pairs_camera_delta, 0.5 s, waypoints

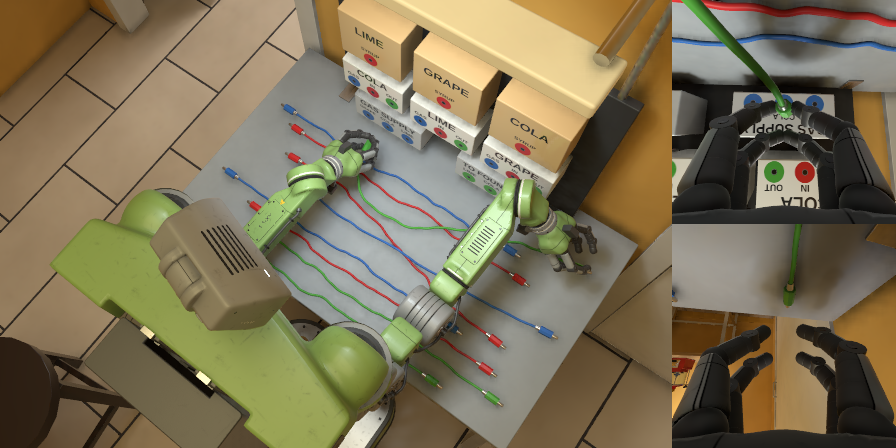R 546 75 1508, 70 51 51, 41 -86 30, 28, tips 18 -22 147, 18 22 147, -18 22 147, -18 -22 147. L 75 -194 1639, 55 -43 72, -79 -54 28, 12, tips 19 14 146, 18 -14 146, -18 -5 143, -18 5 143. Base. Camera 1571, -9 -36 -93

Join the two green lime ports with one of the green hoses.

R: position x=+22 y=+28 z=+61 rotation rx=-2.4 ry=+5.9 rz=+1.0 grip=-8 thumb thumb_x=+0 thumb_y=+3 thumb_z=+0 index index_x=+0 index_y=-3 index_z=+0 middle middle_x=+0 middle_y=-3 middle_z=+0 ring ring_x=+0 ring_y=+3 ring_z=+0 | L: position x=+0 y=+0 z=+0 grip=-12 thumb thumb_x=+0 thumb_y=-15 thumb_z=-7 index index_x=+0 index_y=+21 index_z=-9 middle middle_x=+0 middle_y=+13 middle_z=-6 ring ring_x=+0 ring_y=-13 ring_z=-6 | base forward=+0 left=+0 turn_left=+0.0
